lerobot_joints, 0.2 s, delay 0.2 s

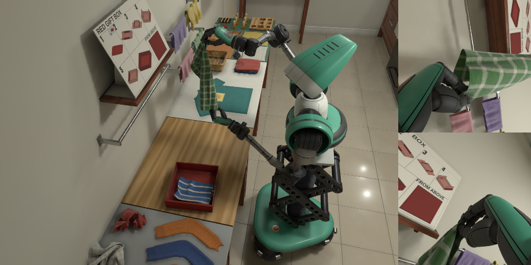R joints 142 27 -92 99 36 -85 80, 555 -52 652, 87 -16 -47, 47 -9 88, 0, tips 17 47 121, 21 59 126, 5 53 124, -12 51 122, -28 52 109. L joints 7 -4 -32 106 55 19 47, 515 -49 289, 46 -67 58, -83 -56 0, 0, tips 15 -42 125, 22 -50 126, 6 -50 126, -12 -47 122, -28 -49 109. Torso joints 257. Base. Camera 209 1222 1303, 22 -70 -68, -97 -26 -6
{"right_j1.pos": 141.9, "right_j2.pos": 27.1, "right_j3.pos": -92.5, "right_j4.pos": 99.0, "right_j5.pos": 35.5, "right_j6.pos": -84.6, "right_j7.pos": 79.8, "right_grip.pos": 0, "right_thumb_x.pos": 16.9, "right_thumb_y.pos": 47.0, "right_thumb_z.pos": 121.4, "right_index_x.pos": 21.1, "right_index_y.pos": 58.9, "right_index_z.pos": 126.0, "right_middle_x.pos": 5.0, "right_middle_y.pos": 53.3, "right_middle_z.pos": 124.0, "right_ring_x.pos": -12.1, "right_ring_y.pos": 50.6, "right_ring_z.pos": 121.9, "right_little_x.pos": -27.9, "right_little_y.pos": 52.4, "right_little_z.pos": 109.0, "left_j1.pos": 7.2, "left_j2.pos": -4.4, "left_j3.pos": -32.1, "left_j4.pos": 105.9, "left_j5.pos": 55.4, "left_j6.pos": 18.6, "left_j7.pos": 47.1, "left_grip.pos": 0, "left_thumb_x.pos": 14.8, "left_thumb_y.pos": -41.9, "left_thumb_z.pos": 124.7, "left_index_x.pos": 22.2, "left_index_y.pos": -49.7, "left_index_z.pos": 125.5, "left_middle_x.pos": 5.8, "left_middle_y.pos": -50.2, "left_middle_z.pos": 126.0, "left_ring_x.pos": -12.4, "left_ring_y.pos": -46.8, "left_ring_z.pos": 121.8, "left_little_x.pos": -27.6, "left_little_y.pos": -49.3, "left_little_z.pos": 109.1, "t1.pos": 256.8, "forward.pos": 0.0, "left.pos": 0.0, "turn_left.pos": 0.0}

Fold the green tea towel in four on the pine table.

{"right_j1.pos": 140.9, "right_j2.pos": 31.0, "right_j3.pos": -92.5, "right_j4.pos": 102.2, "right_j5.pos": 34.6, "right_j6.pos": -82.9, "right_j7.pos": 79.8, "right_grip.pos": 0, "right_thumb_x.pos": 21.3, "right_thumb_y.pos": 79.5, "right_thumb_z.pos": 100.3, "right_index_x.pos": 19.5, "right_index_y.pos": 32.8, "right_index_z.pos": 113.7, "right_middle_x.pos": 5.2, "right_middle_y.pos": 44.2, "right_middle_z.pos": 119.8, "right_ring_x.pos": -12.1, "right_ring_y.pos": 50.6, "right_ring_z.pos": 121.9, "right_little_x.pos": -27.8, "right_little_y.pos": 52.4, "right_little_z.pos": 109.0, "left_j1.pos": 8.5, "left_j2.pos": -1.1, "left_j3.pos": -31.5, "left_j4.pos": 106.9, "left_j5.pos": 54.9, "left_j6.pos": 17.2, "left_j7.pos": 47.6, "left_grip.pos": 0, "left_thumb_x.pos": 21.2, "left_thumb_y.pos": -84.5, "left_thumb_z.pos": 97.6, "left_index_x.pos": 17.4, "left_index_y.pos": -24.6, "left_index_z.pos": 112.0, "left_middle_x.pos": 4.8, "left_middle_y.pos": -36.5, "left_middle_z.pos": 118.3, "left_ring_x.pos": -12.4, "left_ring_y.pos": -47.4, "left_ring_z.pos": 121.7, "left_little_x.pos": -27.6, "left_little_y.pos": -49.2, "left_little_z.pos": 109.1, "t1.pos": 256.8, "forward.pos": 0.0, "left.pos": 0.0, "turn_left.pos": 0.0}
